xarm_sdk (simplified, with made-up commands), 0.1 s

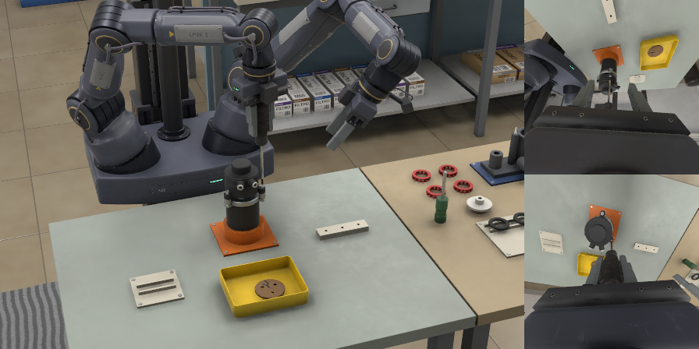R 433 106 288, 0 0 -100, -28 96 0, 29. L 486 250 270, -19 -54 -82, 94 -34 0, 61. Base. Camera 1968 -352 1146, -82 24 -52, 30 95 -2
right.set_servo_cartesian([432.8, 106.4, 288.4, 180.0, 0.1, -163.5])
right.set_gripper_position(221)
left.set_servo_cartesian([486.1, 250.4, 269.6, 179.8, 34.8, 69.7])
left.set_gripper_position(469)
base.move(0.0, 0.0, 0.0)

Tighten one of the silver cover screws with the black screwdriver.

right.set_servo_cartesian([432.7, 106.1, 287.6, 180.0, 0.0, -136.5])
right.set_gripper_position(144)
left.set_servo_cartesian([486.1, 250.3, 269.5, 179.8, 34.8, 69.7])
base.move(-0.1, 0.0, 0.0)
